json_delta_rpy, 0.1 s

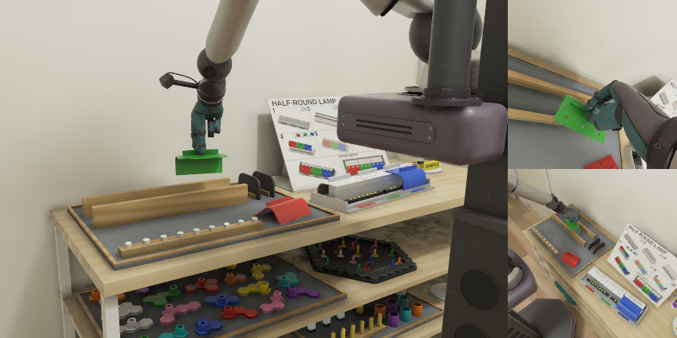R 574 210 164, 0 1 -100, 95 -31 0, 0, tips 14 39 124, 24 53 125, 6 54 125, -10 42 56, -22 42 51. Base. Camera -451 721 369, 82 -53 -22, -55 -84 1

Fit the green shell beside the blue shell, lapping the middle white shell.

{"arm": {"position": {"x": -4.8, "y": -19.2, "z": 0.2}, "rotation": {"roll": 0.3, "pitch": 0.0, "yaw": -6.3}}}
